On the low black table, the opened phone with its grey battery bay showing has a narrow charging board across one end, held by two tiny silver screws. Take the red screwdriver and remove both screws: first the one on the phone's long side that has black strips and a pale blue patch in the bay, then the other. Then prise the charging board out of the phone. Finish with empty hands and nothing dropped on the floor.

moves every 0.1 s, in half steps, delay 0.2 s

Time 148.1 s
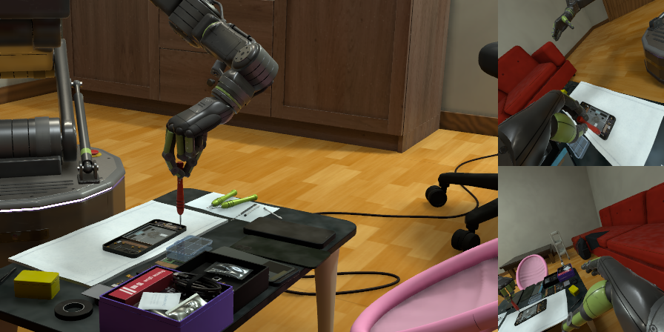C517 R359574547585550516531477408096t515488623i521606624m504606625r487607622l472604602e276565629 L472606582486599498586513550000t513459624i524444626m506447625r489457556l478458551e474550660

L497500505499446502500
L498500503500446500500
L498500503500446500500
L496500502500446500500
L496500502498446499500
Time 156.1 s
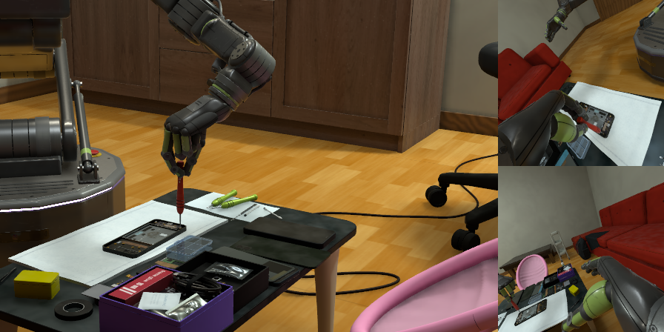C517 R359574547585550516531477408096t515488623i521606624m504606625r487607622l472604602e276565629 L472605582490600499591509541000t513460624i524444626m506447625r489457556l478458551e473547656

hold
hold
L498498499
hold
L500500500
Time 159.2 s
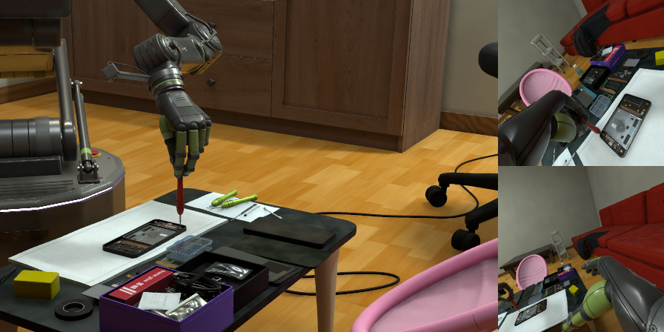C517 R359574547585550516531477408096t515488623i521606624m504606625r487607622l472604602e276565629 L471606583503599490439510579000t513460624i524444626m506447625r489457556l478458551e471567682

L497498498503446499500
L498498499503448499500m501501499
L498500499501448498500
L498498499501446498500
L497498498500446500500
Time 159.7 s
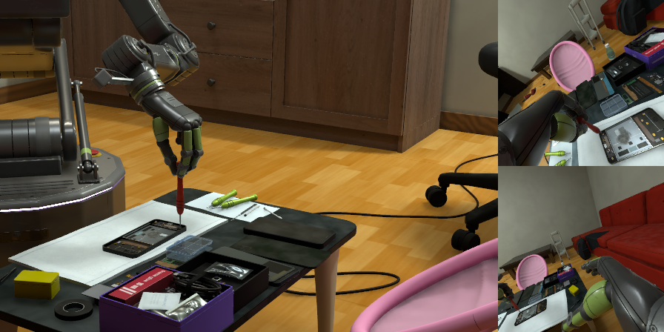C517 R359574547585550516531477408096t515488623i521606624m504606625r487607622l472604602e276564629 L471606583507599493408509539000t513459624i524444626m505447625r489457556l478458551e459572671

L498498499500448500500t502491497m500503499
L498498499500448500500
L498498499500448500500
L501498498500448500500
L501498498500448500500
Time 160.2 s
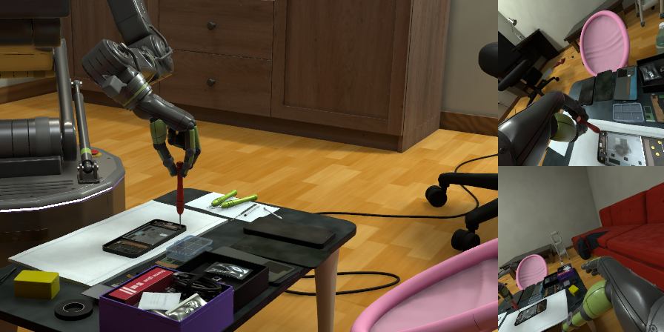C517 R359574547585550516531477408096t515488623i521606624m504606625r487607622l472604602e276564629 L470606582510599497401509489000t513459624i524443626m506446625r489457556l478458551e447570657

L501498498500448500500
L501498498500448500500
L500498500501460498500
L500500500501474498500
L502500501500486500500
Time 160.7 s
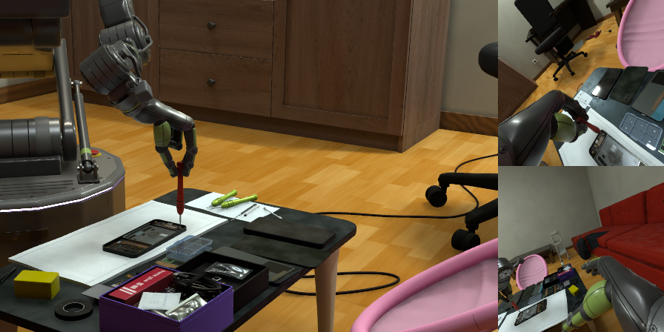C517 R359574547585550516531477408096t515488623i521606624m504606625r487607622l472604602e276564629 L470606582509600502419509442000t513459624i524443626m506447625r489457556l478458551e438560642

hold
hold
hold
L502492501
L502486501500504500500
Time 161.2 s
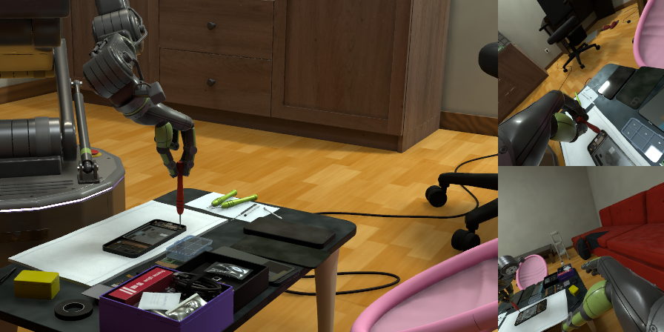C517 R359574547585550516531477408096t515488623i521606624m504606625r487607622l472604602e276564629 L470606582509599504427510432000t513459624i524443626m506447625r489457556l478458551e436555638

L499486502500520500500
L496488502501542498500e524546544
L498492503501566498500e544558565
L501496506500582500500
L501498506499588502500
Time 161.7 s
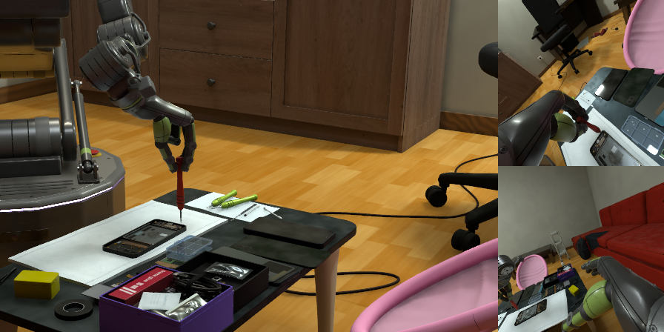C517 R359574547585550516531477408096t515488623i521606624m504606625r487607622l472604602e276565629 L470604582511599503417510445000t513459624i524443626m506446625r489457556l478458551e439560643

L501498503499590502500
L503498502500590500500
L505498503500590500500e577502584
L505498503499590502500
L504498505499592502500
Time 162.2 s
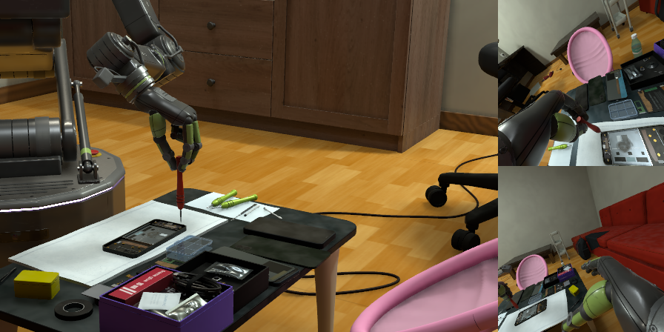C517 R359574547585550516531477408096t515488623i521606624m504606625r487607622l472604602e276565629 L470603582510599495402510516000t513459624i524443626m506447625r489457556l478458551e456572666

L505496503499590502500
L509496501499590502500e572446555
L510498499498588503500e568436538
L510496499498584503500e555438521
L508494498499578502500e538450500
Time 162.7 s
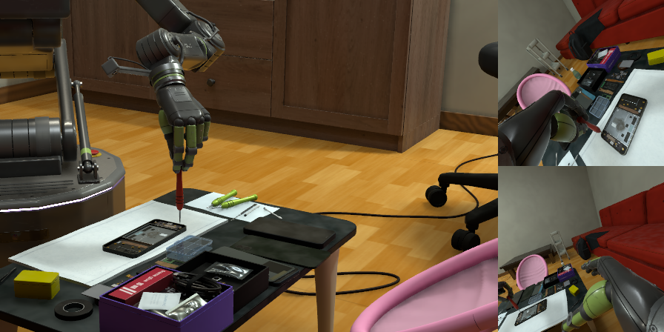C517 R359573547585550516531477408096t515488623i521606624m504606625r487607622l472604602e276565629 L471604583502599490457510590000t513459624i524443626m506447625r489457556l478458551e476564685

L509494496499570502500
L508496495498568503500
L506496494499568502500
L503496495499568502500
L500498496499574502500
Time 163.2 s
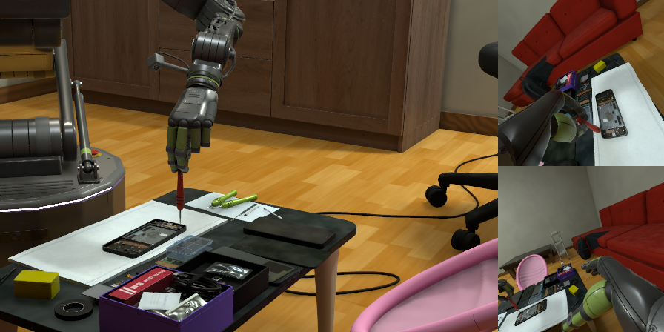C517 R359574547585550516531477408096t515488623i521606624m504606625r487607622l472604602e276565629 L472604583494599491527510596000t513459624i524443626m506447625r489457556l478458551e485552684

L500502496500582500500
L500502496500576500500
L500502496499558502500
L501502498500536500500
hold
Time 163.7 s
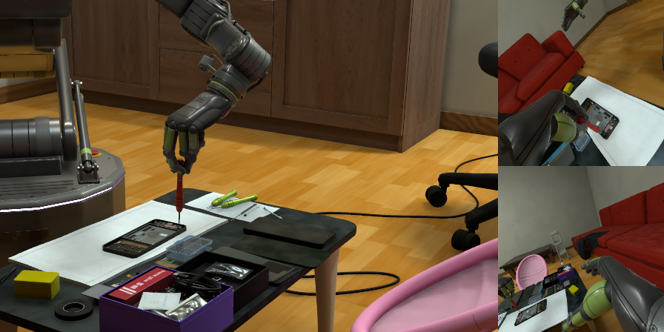C517 R359574547585550516531477408096t515488623i521606624m504606625r487607622l472604602e276565629 L472605582489599497582511556000t513459624i524443626m506447625r489457556l478458551e477549664

L499498502499504497500
hold
L502498501
hold
hold
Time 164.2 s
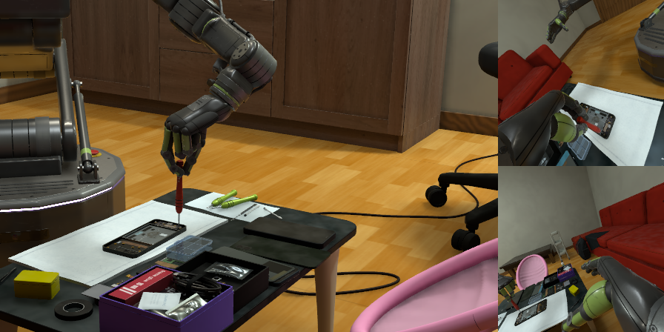C517 R359574547585550516531477408096t515488623i521606624m504606625r487607622l472604602e276565629 L472605582489599498591511541000t513459624i524443626m506447625r489457556l478458551e473546656

hold
hold
L497496501
hold
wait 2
L502500501
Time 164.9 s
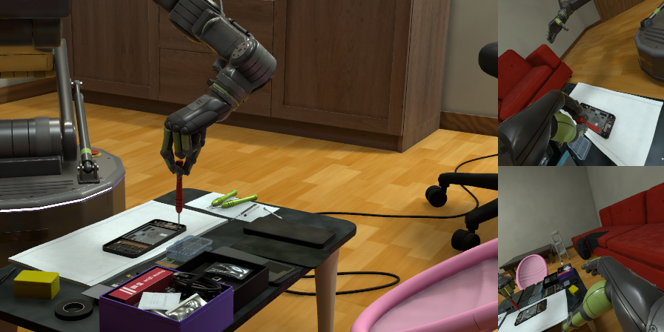C517 R359574547585550516531477408096t515488623i521606624m504606625r487607622l472604602e276565629 L472605582489599498590511541000t513459624i524443626m506447625r489457556l478458551e473546656

L503500502
L503500502
hold
hold
L499496502
hold
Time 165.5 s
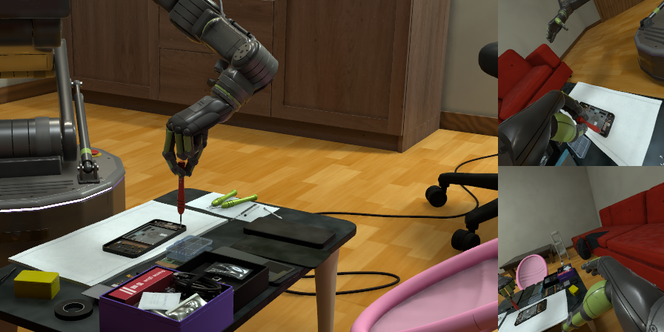C517 R359574547585550516531477408096t515488623i521606624m504606625r487607622l472604602e276565629 L473606582489599498590511541000t513459624i524443626m506447625r489457556l478458551e473546656

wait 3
L499500502
L499502502
hold
hold
L500496500
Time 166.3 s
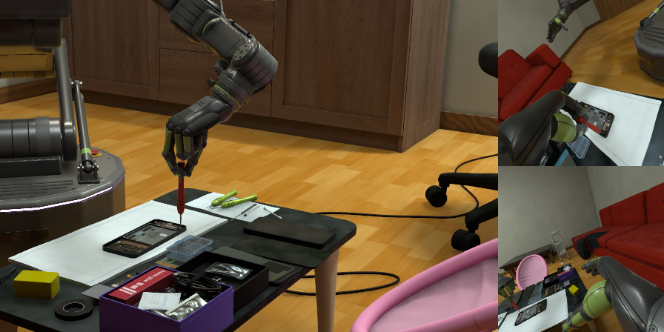C517 R359574547585550516531477408096t515488623i521606624m504606625r487607622l472604602e276565629 L473606582489599498590511541000t513459624i524443626m506447625r489457556l478458551e473547656

L500494500
hold
hold
L500500500
L500502500
hold
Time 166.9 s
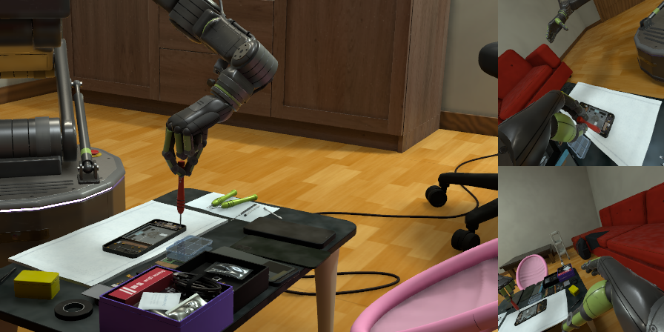C517 R359574547585550516531477408096t515488623i521606624m504606625r487607622l472604602e276565629 L473605582489599498590511541000t513459624i524443626m506447625r489457556l478458551e473546656

L499500502
hold
hold
L499496502
L499494502t503491497i499507498m499504498
hold
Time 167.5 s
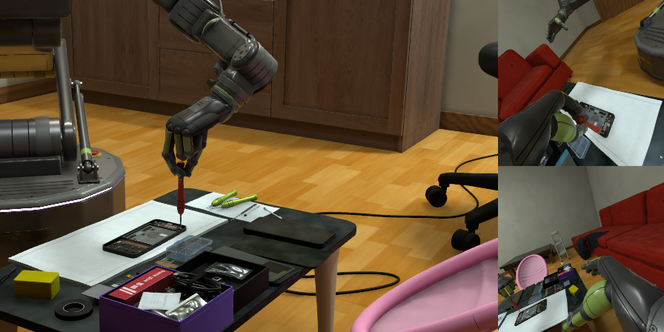C517 R359574547585550516531477408096t515488623i521606624m504606625r487607622l472604602e276565629 L473606582489599498590511541000t513459624i524443626m506447625r489457556l478458551e473547656

hold
L500500500
L500502500t503491497i498508497m500502499
Lt503493497m501500500
Lt502495498i498507498m501501499
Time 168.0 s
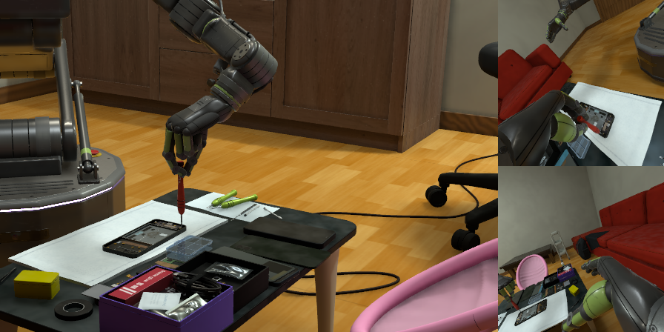C517 R359574547585550516531477408096t515488623i521606624m504606625r487607622l472604602e276565629 L473606582489599498590511541000t513458624i525443626m505448624r489457556l478458551e473547656

hold
Lm500502499
Lm500501500
hold
L500494500
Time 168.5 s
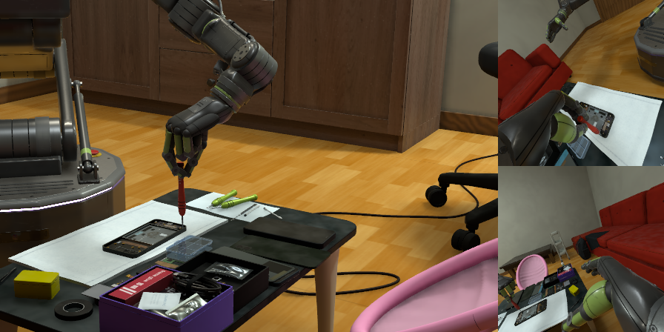C517 R359574547585550516531477408096t515488623i521606624m504606625r487607622l472604602e276565629 L473606582489599498590511541000t513459624i525444626m506449624r489457556l478458551e473547656

L500492500t503493498
L500494500503500502500
L498496499507500504500t503492498
L498498499507500504500i498507497
L498498499505500503500
